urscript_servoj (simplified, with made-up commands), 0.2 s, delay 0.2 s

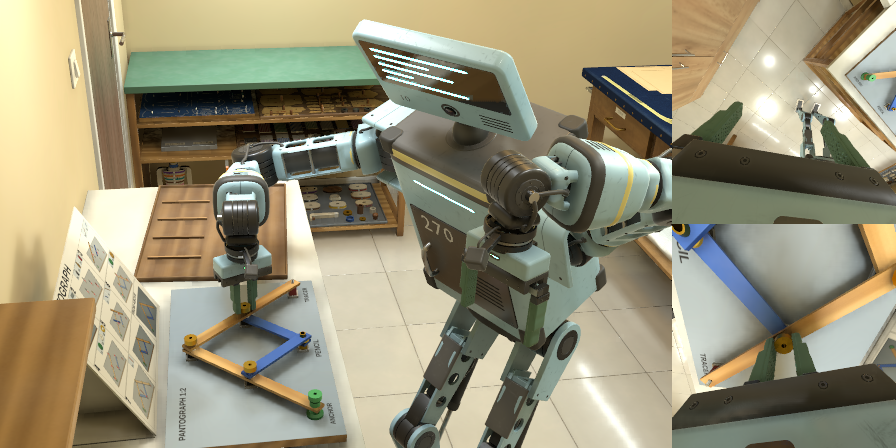R joints 94 46 -74 106 79 -97 -26, 483 -229 71, 0 -1 -100, 99 -11 0, 23. L joints 1 132 34 85 128 -99 18, 452 418 388, 0 0 -100, 0 -100 0, 110. Torso joints 444. Base. Camera 1246 1063 1067, -54 -70 -47, -79 61 1
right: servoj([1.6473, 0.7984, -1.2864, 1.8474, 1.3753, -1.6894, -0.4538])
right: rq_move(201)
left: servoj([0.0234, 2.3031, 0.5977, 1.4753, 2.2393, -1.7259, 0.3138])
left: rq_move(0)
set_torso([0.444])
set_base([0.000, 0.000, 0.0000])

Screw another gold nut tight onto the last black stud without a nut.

right: servoj([1.6043, 0.7873, -1.2358, 1.8421, 1.3533, -1.7144, 0.4372])
right: rq_move(220)
left: servoj([0.0211, 2.3034, 0.5976, 1.4739, 2.2392, -1.7247, 0.3126])
